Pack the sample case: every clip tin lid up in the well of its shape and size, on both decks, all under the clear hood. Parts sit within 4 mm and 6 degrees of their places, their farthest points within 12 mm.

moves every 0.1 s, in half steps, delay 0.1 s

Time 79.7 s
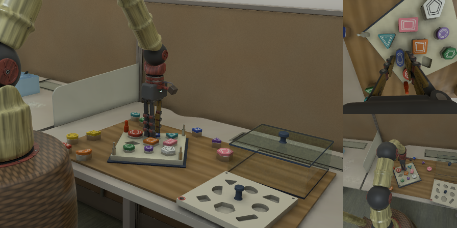C518 R489624590501600500444500417032e449480526

R479446498500496500500
R458452500500494500500
R433468503500490500500
R414484502500488500500
R404494502500486500500
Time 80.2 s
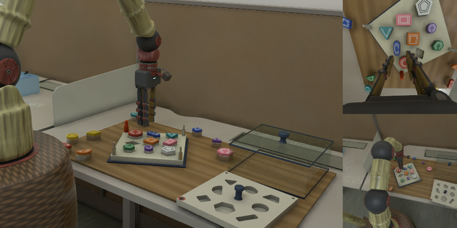C518 R481613590501600500448501415041e443472523

R404496502501486502500
R402498501500484503500
R404498502501484502500
R402508503501484502500
R404518502501486502500
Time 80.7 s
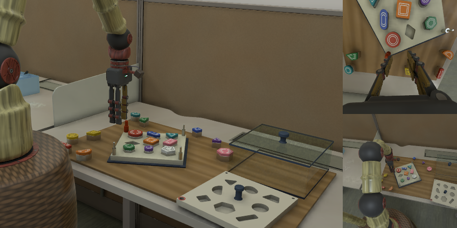C518 R456613592501600500459501409045e430468523

R412530501500488503500
R425532502500490503500
R451528500501492502500
R474520499
R492506499501498502500
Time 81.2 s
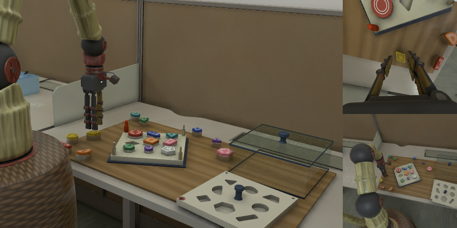C518 R435620593501600500469500405045e421470526

R498498497
R500496497
hold
hold
R499504498
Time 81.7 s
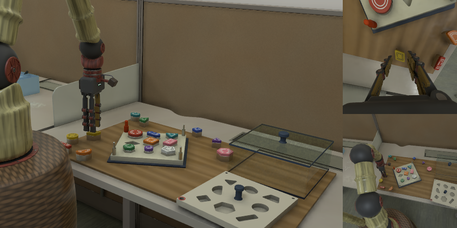C518 R434622593500600501470501405045e421471527

R498514497
R499520496
R500520497
R502516499
R499510498500500500481
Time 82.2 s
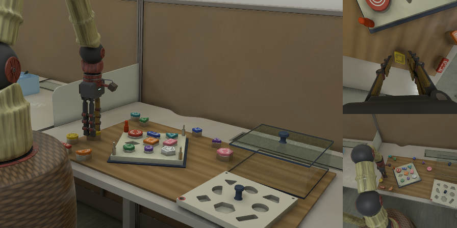C518 R434627593500600501470500405045e421474530

R499504498
R499502496
hold
hold
R499496498
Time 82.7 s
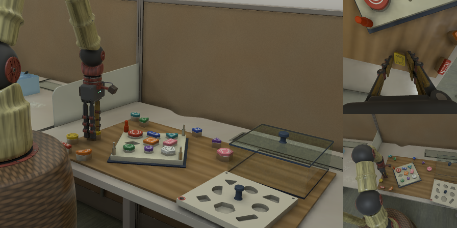C518 R434628592500600500470500405038e421475530

hold
hold
hold
R500488497500500500494
R505476494500502500500
R521462488502506499500
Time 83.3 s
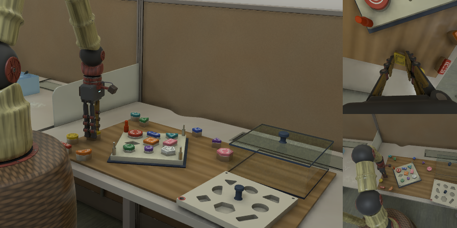C518 R434628593500600500470500405031e421475530

R538456481502510499500
R560460470500516500500
R577472460498522501500
R588484455500524500500
R590492454499524498500
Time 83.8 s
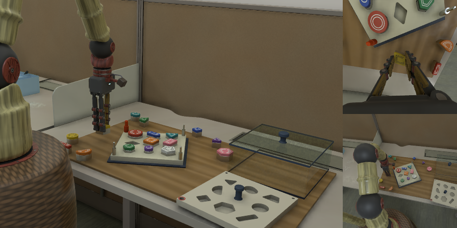C518 R448619586499600501457500410031e429468522

R587496453499524498500
R584498455499522498500
R569502463499518498500
R549506473499514498500
R526506484
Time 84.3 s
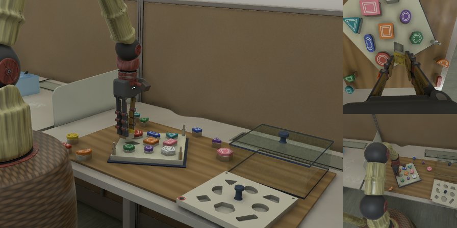C518 R468619576499600501442500418031e438468517

R510504493
R502500496
hold
hold
R499496498
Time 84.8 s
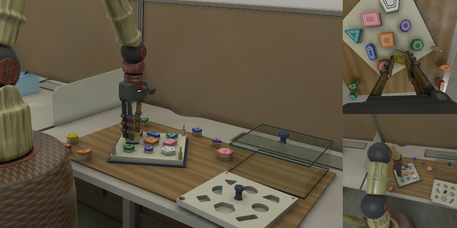C518 R472621574500600500440500420031e440469517

R499498498
R499502498502502499500
R499506498
R499508498
R499508498
R500508497
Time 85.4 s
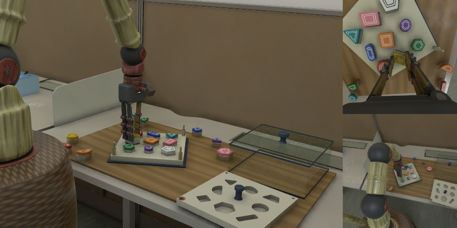C518 R472623575501600501439501421031e440470518

R499508496
R499508496
R499508498500500500510
R499504498500500500509
R499500498
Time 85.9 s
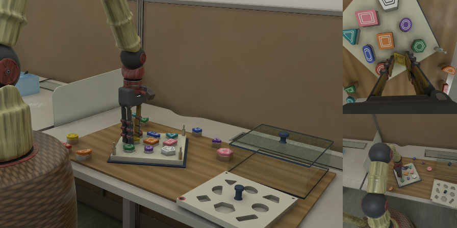C518 R472626574500600501439501421031e441472519

hold
hold
hold
hold
hold
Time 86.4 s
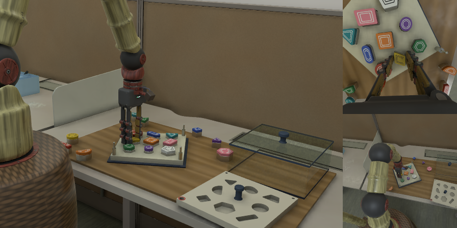C518 R471626575500600500439501421040e441472520

hold
R500486497
R500476497
R500458497
R501450492
R515446480
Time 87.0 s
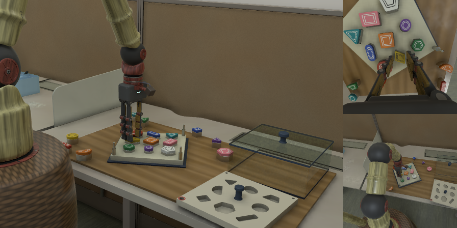C518 R472621574501600501439501421040e440470518

R531454464
R551468444
R562484429
R571492420
R571496417
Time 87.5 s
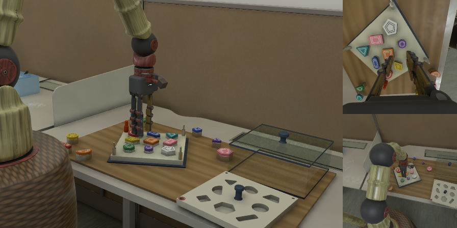C518 R483613562500600501439501421040e443463508

R573496416
R573498416
R573498416
R573498416
R573498416
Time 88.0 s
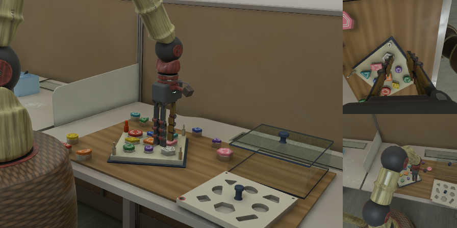C518 R502613541500600501439501421040e452462498

R572498415
R572498415
R573498416
R574498418
R574498418
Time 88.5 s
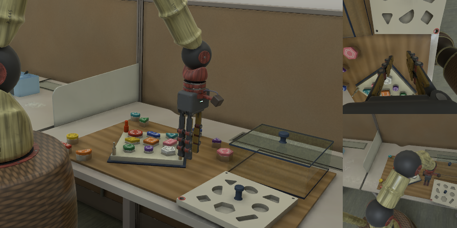C518 R521613520500600501439501421040e461463487

R573498416
R573498416497500500500
R573500416
R571502420
R564506428
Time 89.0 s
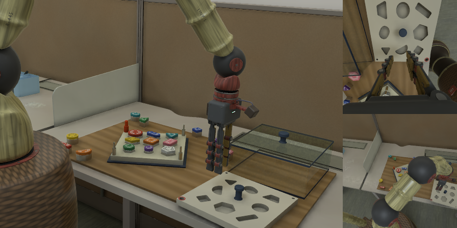C518 R540613499499600501439500421040e472467478

R555510439
R534512459
R517508478
R505502494
hold
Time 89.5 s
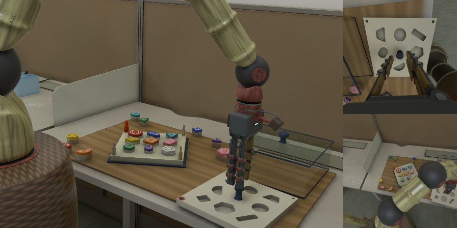C518 R551616487500600500439500421040e479472471

hold
hold
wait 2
R494496502
hold
R495496503
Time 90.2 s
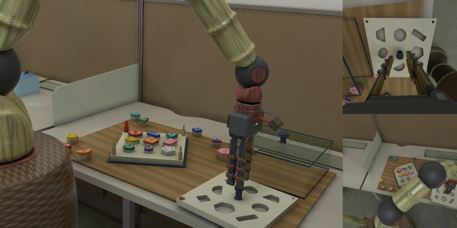C518 R551616488500600500439500421040e479472472

hold
hold
hold
R499506498
R499514496
R498522497
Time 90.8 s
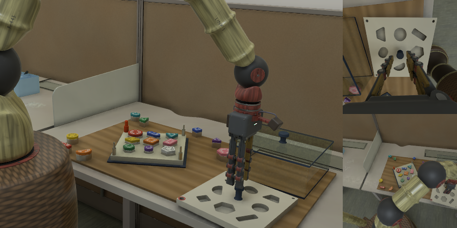C518 R551617488500600500439500421040e479472472

R497522500
R496518501
R498510501502500499476
R498504501
R497502500
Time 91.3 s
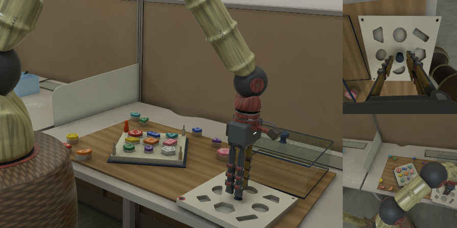C518 R551622488500600500439500421040e482475472

hold
hold
hold
hold
hold
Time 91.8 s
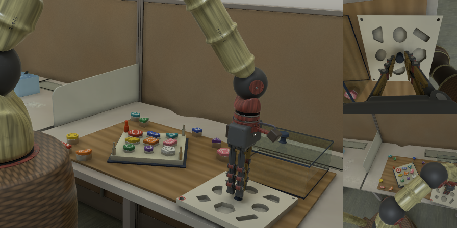C518 R551623487500600501439501421025e482476472

hold
R497488500
R497476500499500498490
R500456500
R498438501
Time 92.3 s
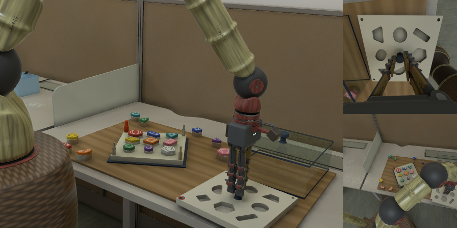C518 R551622487500600500439501421024e481475472

R498422501
R498418501
R500418503
R498422504
R489434513500504500500
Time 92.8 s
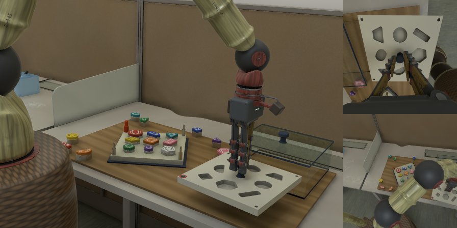C518 R551605487501600500439501421024e474465470

R479446525500508500500
R463466548500514500500
R451480566500520500500
R441492579501522502500
R440492582501524502500
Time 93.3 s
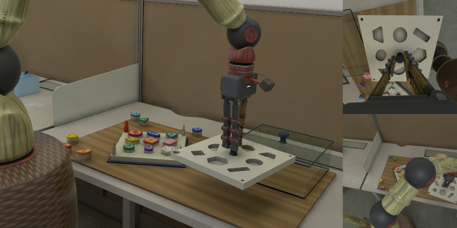C518 R544594496501600500431501427024e465459473

R439494580501524502500
R439494580502524499500
R439494580502524499500
R439494580501526502500
R440494582501526502500
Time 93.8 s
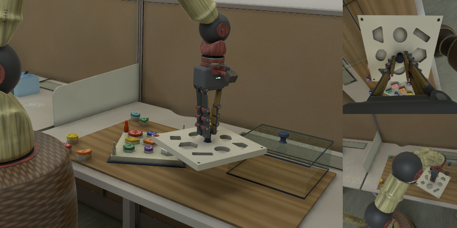C518 R529594518501600500417501444024e457456481

R440496582501524502500
R439494580503524500500
R439494580503524500500
R441494579501526502500
R442494580501526502500
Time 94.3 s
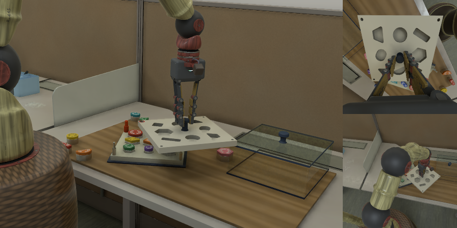C518 R513594539501600500406501465024e450456490

R442496580503524500500
R441498579503524500500
R439508577501524502500
R441518576501524502500
R447530570501522502500
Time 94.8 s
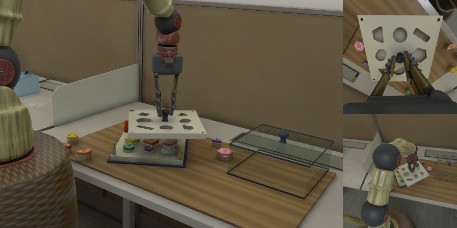C518 R498595560501600500401501488024e445457500

R456532558503518500500
R471526538503512500500
R486516518503506500500
R495504503
hold
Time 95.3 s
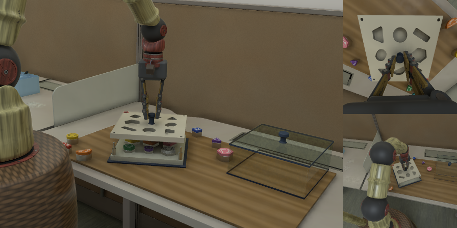C518 R488603574500600501400500502024e443463509

R500494497500500500500
hold
hold
R500498497
R502502496
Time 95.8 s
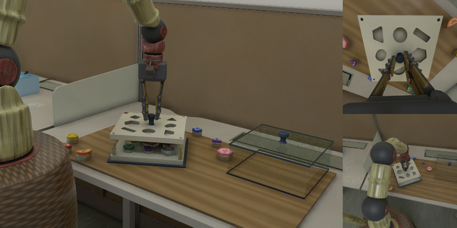C518 R488604574500600501400500502024e443463510

R502506496
R500504497
R499504498499500498500
R498504497
R498506497
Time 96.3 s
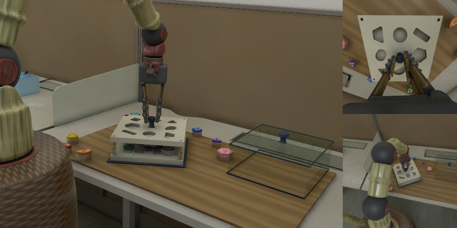C518 R488606574500600501400500502024e444464511

R499506496
R500508497
R500506497
R499504498
R499504498
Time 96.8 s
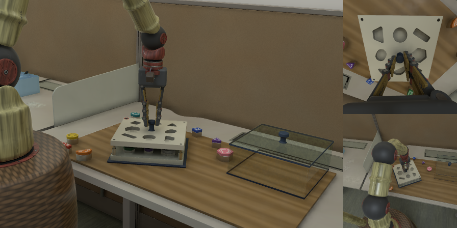C518 R488609574501600500400501502024e445466512

R499504498
R499508498502500499514
hold
R499500498
hold
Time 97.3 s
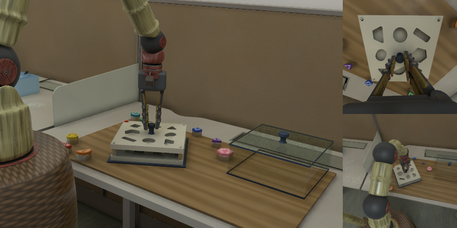C518 R488612574501600501400501502024e446467513

hold
hold
hold
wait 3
R500496497
R503496493
